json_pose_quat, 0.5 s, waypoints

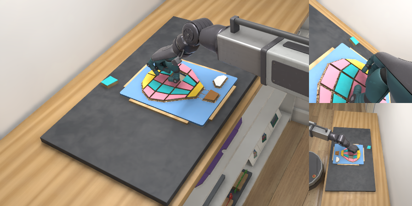R 706 -253 56, 3 3 -100, 98 -21 2, 17, tips 17 22 105, 17 73 105, 6 36 86, -8 31 78, -18 32 69. Base. Camera 290 603 830, 35 -65 -68, -91 -40 -8
{"arm": {"position": [0.706, -0.253, 0.056], "rotation": [0.002, -0.777, -0.630, -0.019], "gripper": 0.017, "thumb": [0.017, 0.022, 0.105], "index": [0.017, 0.073, 0.105], "middle": [0.006, 0.036, 0.086], "ring": [-0.008, 0.031, 0.078], "little": [-0.018, 0.032, 0.069]}, "base": [0.000, 0.000, 0.000]}

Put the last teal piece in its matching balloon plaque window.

{"arm": {"position": [0.857, -0.212, 0.054], "rotation": [0.002, -0.835, -0.550, -0.001], "thumb": [0.017, 0.022, 0.104], "middle": [0.006, 0.036, 0.087], "ring": [-0.008, 0.032, 0.078], "little": [-0.018, 0.032, 0.071]}}
